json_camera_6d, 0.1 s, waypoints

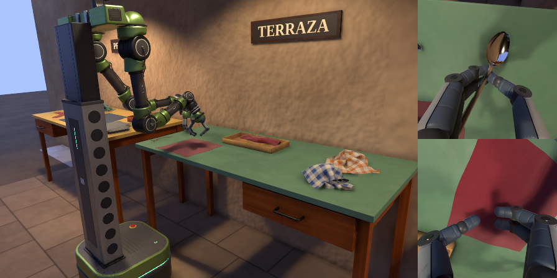R -66 -18 1881, -1 96 27, -97 -7 22, 22, tips 0 -20 130, 12 19 131, -12 19 131. L -147 -74 2270, 3 96 26, 72 -21 66, 0, tips 0 5 143, 12 -4 145, -12 -4 145. Base. Camera 1355, -4 -96 -26
{"right": {"position": [-0.066, -0.018, 1.881], "rotation": [-0.231, 0.263, -0.937, -0.973, -0.070, 0.220], "gripper": 0.022, "thumb": [0.000, -0.020, 0.130], "index": [0.012, 0.019, 0.131], "middle": [-0.012, 0.019, 0.131]}, "left": {"position": [-0.147, -0.074, 2.270], "rotation": [-0.692, -0.168, 0.703, 0.722, -0.206, 0.661], "gripper": 0.000, "thumb": [0.000, 0.005, 0.143], "index": [0.012, -0.004, 0.145], "middle": [-0.012, -0.004, 0.145]}, "base": [0.000, 0.000, 0.000]}

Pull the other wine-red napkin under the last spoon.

{"right": {"position": [-0.066, -0.018, 1.881], "rotation": [-0.231, 0.263, -0.937, -0.973, -0.070, 0.220], "gripper": 0.022, "thumb": [0.000, -0.020, 0.130], "index": [0.012, 0.020, 0.130], "middle": [-0.012, 0.019, 0.130]}, "left": {"position": [-0.147, -0.076, 2.269], "rotation": [-0.689, -0.168, 0.705, 0.724, -0.206, 0.658], "gripper": 0.000, "thumb": [0.000, 0.004, 0.144], "index": [0.012, -0.003, 0.146], "middle": [-0.012, -0.004, 0.145]}, "base": [0.000, 0.000, 0.000]}
